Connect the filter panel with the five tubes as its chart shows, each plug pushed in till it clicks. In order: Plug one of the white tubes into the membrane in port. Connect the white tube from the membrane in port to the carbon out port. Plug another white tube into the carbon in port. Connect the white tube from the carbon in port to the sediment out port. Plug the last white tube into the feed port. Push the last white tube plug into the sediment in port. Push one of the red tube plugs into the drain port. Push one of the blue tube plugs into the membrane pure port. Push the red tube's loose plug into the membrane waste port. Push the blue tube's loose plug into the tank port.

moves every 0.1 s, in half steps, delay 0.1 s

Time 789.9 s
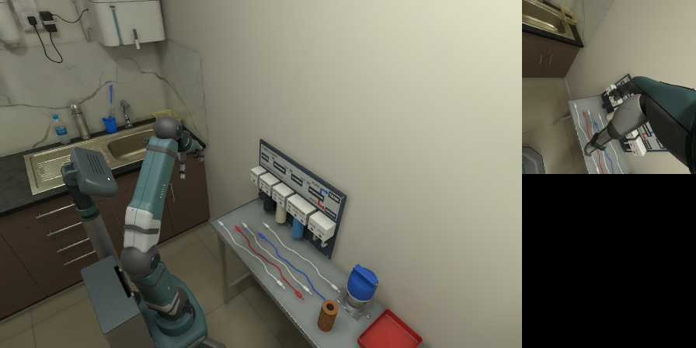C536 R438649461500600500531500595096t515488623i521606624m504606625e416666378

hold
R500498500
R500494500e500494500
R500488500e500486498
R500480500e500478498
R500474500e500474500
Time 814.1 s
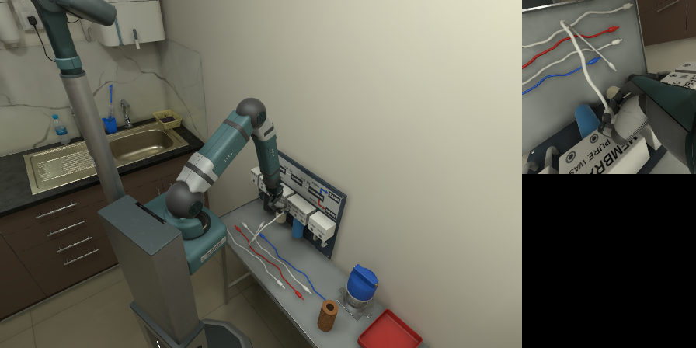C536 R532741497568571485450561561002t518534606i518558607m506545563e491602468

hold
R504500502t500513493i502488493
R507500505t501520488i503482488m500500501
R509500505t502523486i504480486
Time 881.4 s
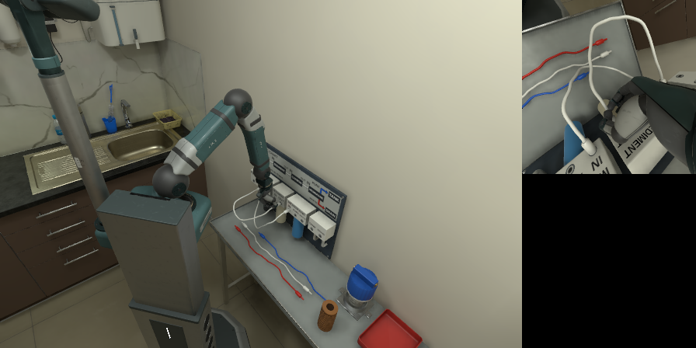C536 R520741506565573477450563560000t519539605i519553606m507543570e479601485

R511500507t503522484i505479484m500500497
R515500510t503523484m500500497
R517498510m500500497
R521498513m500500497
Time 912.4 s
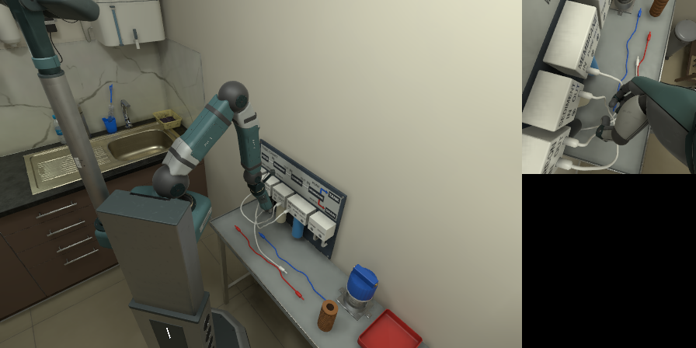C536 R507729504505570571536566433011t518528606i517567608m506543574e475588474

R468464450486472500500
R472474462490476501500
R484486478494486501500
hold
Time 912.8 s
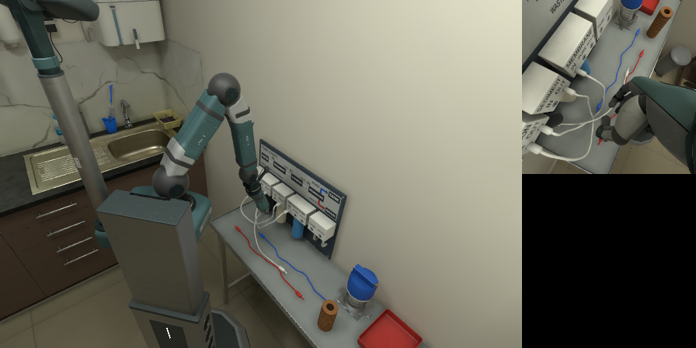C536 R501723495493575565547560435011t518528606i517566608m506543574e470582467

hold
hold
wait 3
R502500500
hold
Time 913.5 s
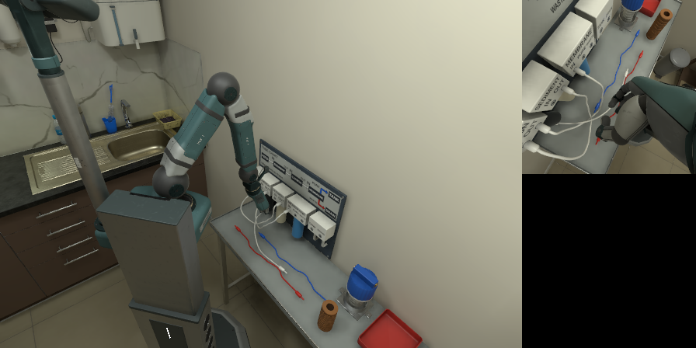C536 R501723495493575565546560435011t518528606i517566608m506543574e470582467

hold
hold
R510510485494488501500
R520524470488474503500
R527538459483460506500
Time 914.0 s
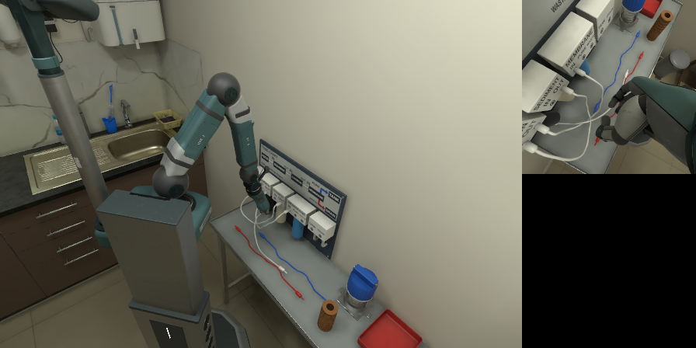C536 R502725492488577562550559436011t518528606i517566608m506543574e473583466

R534548450481450508500
R537552444481444510500
R537552444485440510500
R535550446487438509500
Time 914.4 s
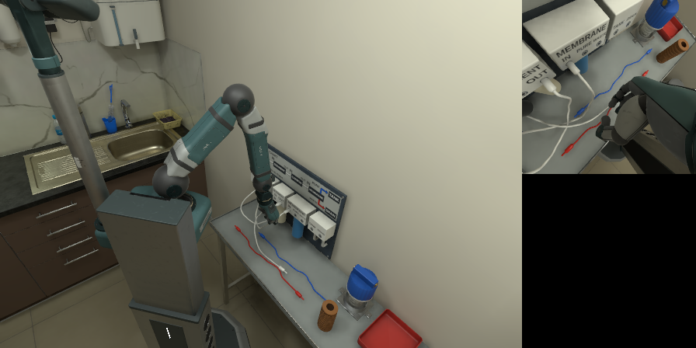C536 R509736481462583541569555452011t518528606i517566608m506543574e486593462

R532550449491438507500
R530548453493438505500
R529546457496438504500
R525546459496438500500
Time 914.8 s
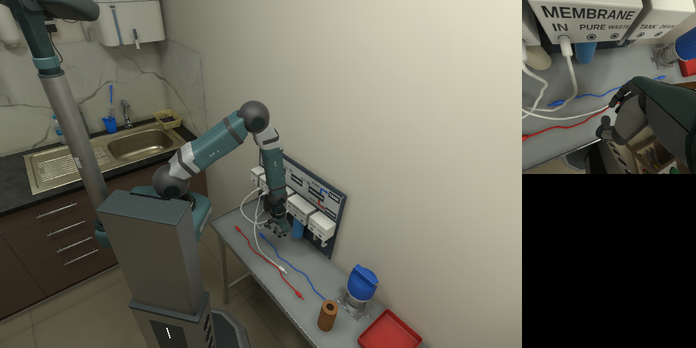C536 R515747469445582513581557484011t518528606i517566608m506543574e496604457

R523544460496438498500
R520542464496438496500
R520540468497438490500
R517538472496440483500
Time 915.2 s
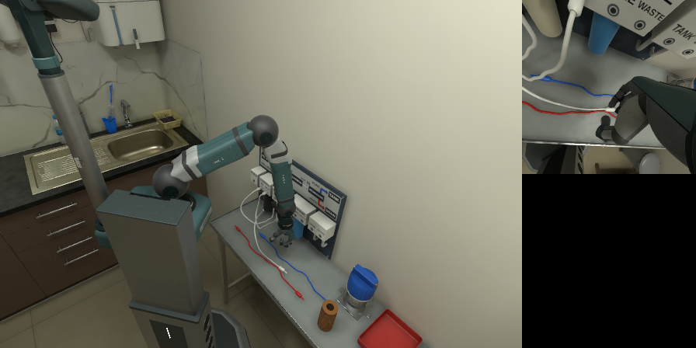C536 R520756460447583485581555522011t518528606i517566608m506543574e502613453

R511536473497442477500
R507532477494446469500
R504526482493452461500
R501522490493458455500
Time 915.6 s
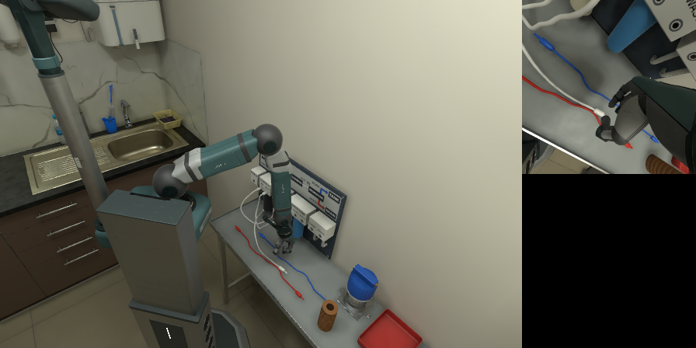C536 R524764454475590464574541553011t518528606i517566608m506543574e504618452

R497522494492464451500
R496526496492468449500
R496530496492474451500
R498534498493482461500
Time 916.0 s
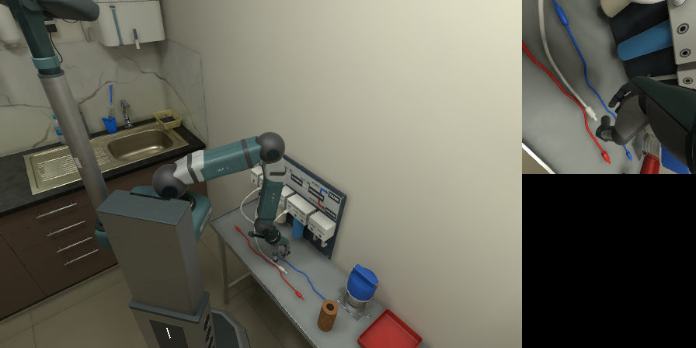C536 R525770452519589458568519571011t518528606i517566608m506543574e508631453

R500536500495488473500
R500524500497494488500
R500508500498498496500
hold
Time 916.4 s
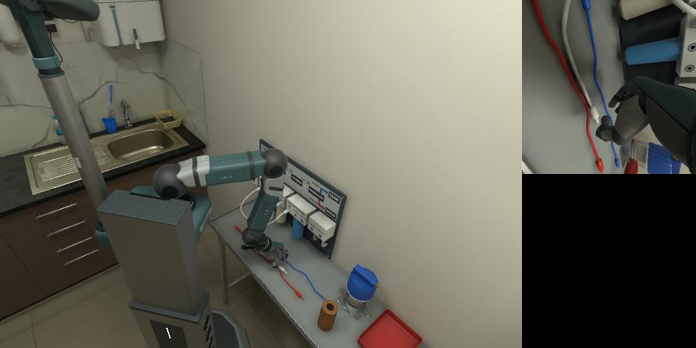C536 R526775452536583457565511575011t518528606i517566608m506543574e509641454

hold
R514504486504508496500
R530508469509518493500
R539512458511522489500
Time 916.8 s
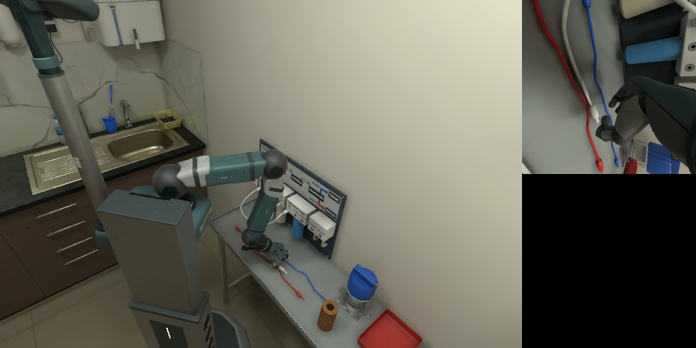C536 R528776450536583457568508573011t518528606i517566608m506543574e510642451

R539514456511524489500
R539518456511522489500
R535522458509520489500
R514530465507514491500
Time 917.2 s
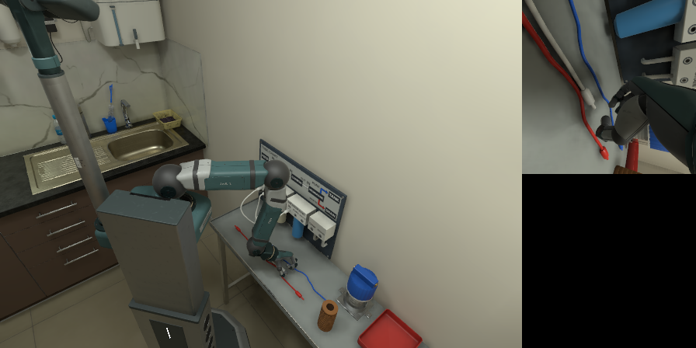C536 R537780441536583458580496560011t518528606i517566608m506543574e511649442

R489532473502510496500
R467520472500508498500
R457504471500508500500
R466486484
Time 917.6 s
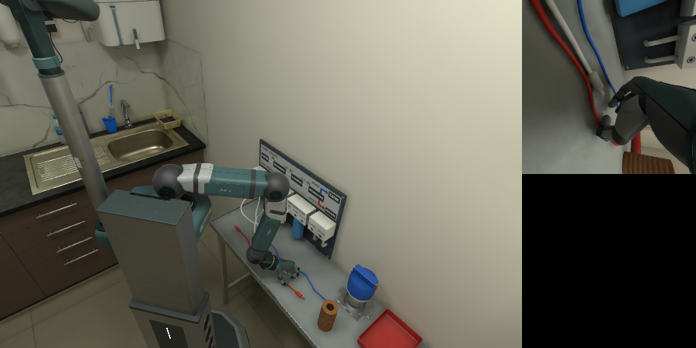C536 R533785434535583457584492553009t517530605i517566608m506543574e511654437

R479470504498496502500t501497502
R486468531494486503500
R488478551491478505500t500499500
R489488561489474507500
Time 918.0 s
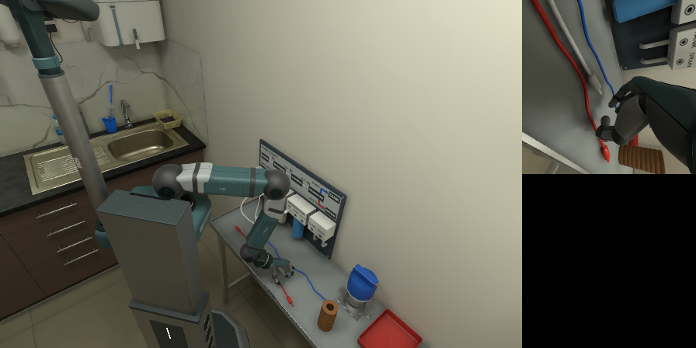C536 R529779437536583457581496558012t518528607i517566608m506543574e511649442

R489492561489472507500
R489494555491476505500
R489496545493480505500
R493498525
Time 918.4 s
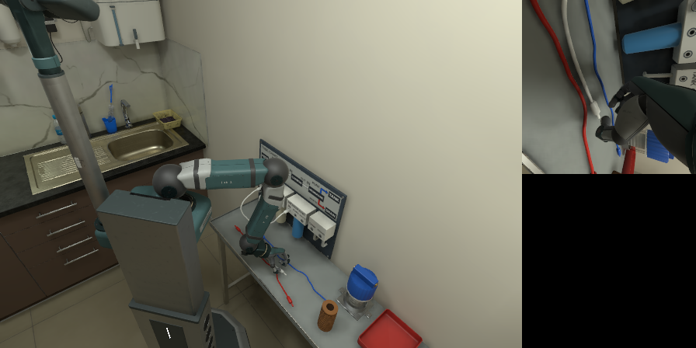C536 R526777449540581458569504572012t518528606i517566608m506543574e510645452

R499498510
R500500502500500500500
hold
R500502500
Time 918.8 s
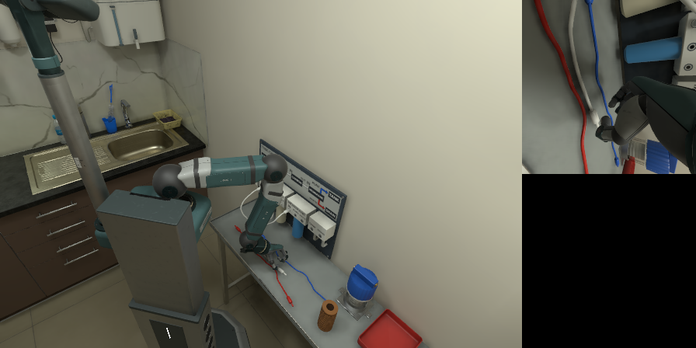C536 R526777451541581458567505574012t518528606i517566608m506543574e510645453

R499510494498500498500
R498520486496500496500
R497528488496500496500
R501530494t500505500i501495500
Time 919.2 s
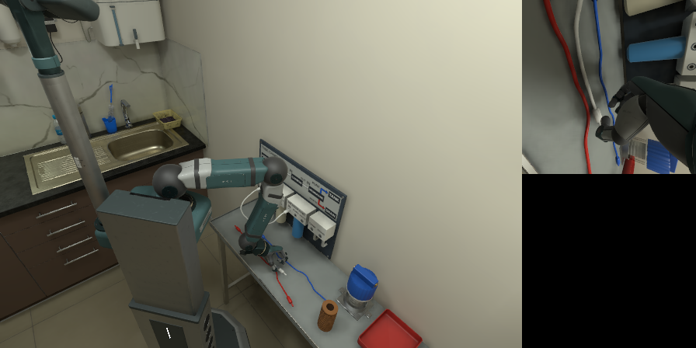C536 R526780450542580457567505574012t518528606i517566608m506543574e510650452

R504526502498498500500
R509518509i501495500
R507510507500498500500i500495500
Ri500496501
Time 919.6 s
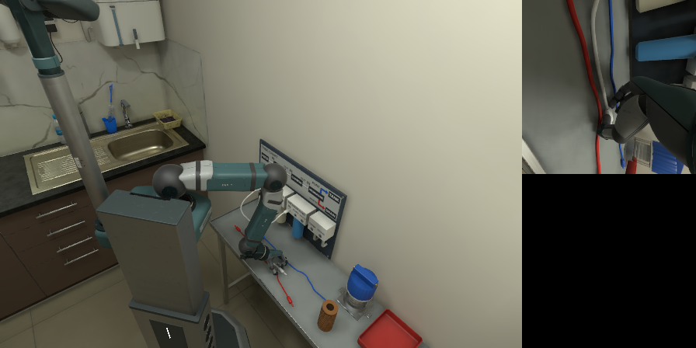C536 R527785450543579457566505575005t517532606i519560607m506543574e510654453

Rt501498500i500501501
Rt501503499i500497499m500500499
Rt501508497i501493497m500500497
Rt502512495i502490495
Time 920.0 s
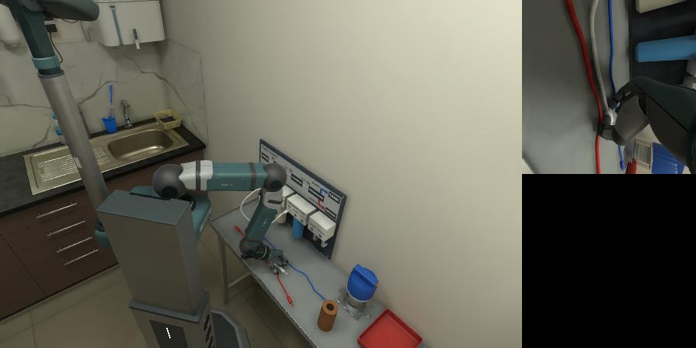C536 R527785450544579457565505575004t517532606i518558607m507543574e510654453

Rm500500497
Rm500500497
R500502498m500500497
R501486494i502490495m500500497
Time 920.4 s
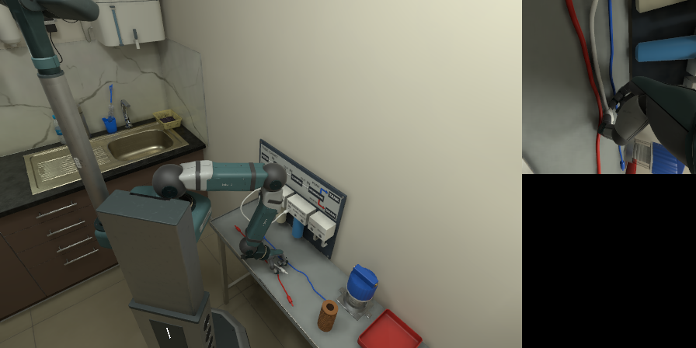C536 R527785450544579457566505575003t517533607i519558607m507543570e510654453

R504466486498502500500t502511494m500500497
R511448471498506502500t501507496i501492497m500500497
R515436459496508504500t500504497i500495498m500500497
R520434450494508503500m500500497
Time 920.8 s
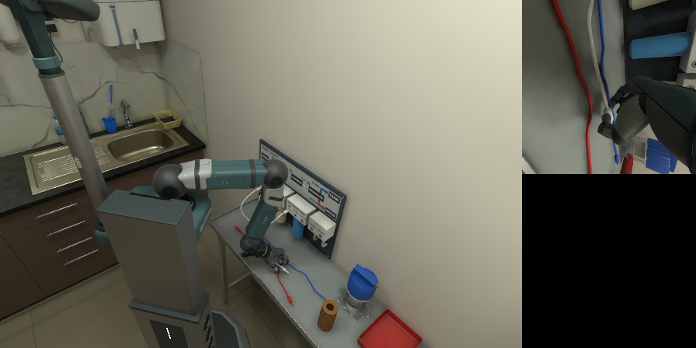C536 R529776446541579454568507573002t518533607i519558608m507543566e510642448

R523438444494510503500
R523440442494510503500m500501498
R523440440494510503500
R525440441494508503500m500501499
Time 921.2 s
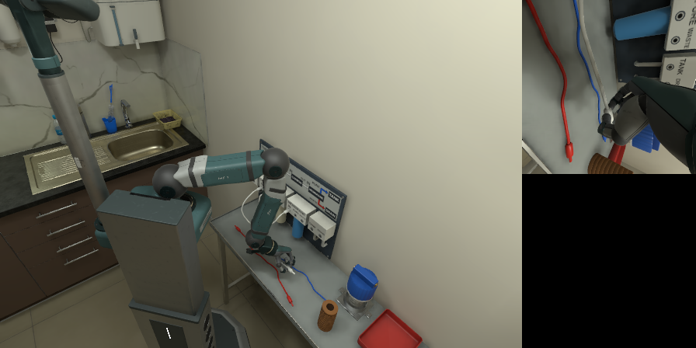C536 R533763434536577448572512568003t518533607i518558608m507544563e508626439

R527440441493508505500m500501499
R529442439493508505500
R527442439494508503500
R527442441494506503500
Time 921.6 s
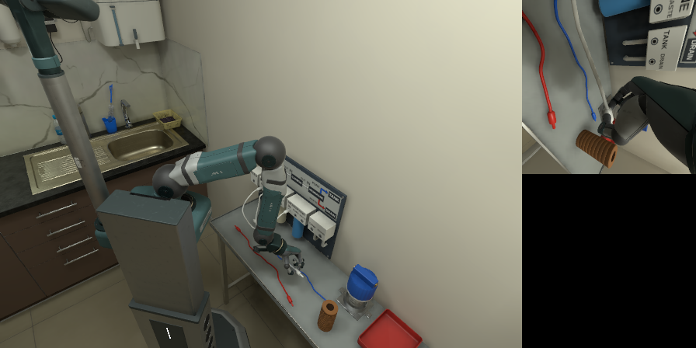C536 R539749422530576442576517563003t518533607i518558608m507545562e502612431

R527442441495506505500
R529442441495506505500
R527446443496506504500
R522454452496504504500
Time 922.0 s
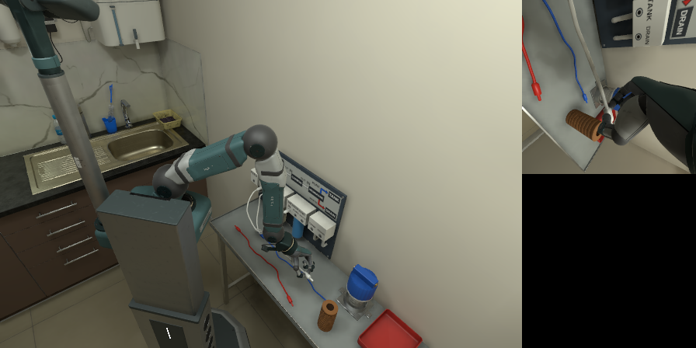C536 R545737409525574438578522559003t518533607i518558608m507545562e494601425

R516466466
R508482481498502502500
hold
hold
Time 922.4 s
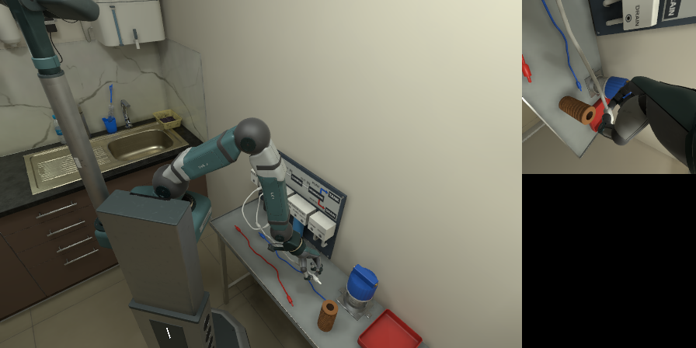C536 R548731403523574436578525557003t518533607i518558608m507545562e491598424

hold
hold
hold
hold
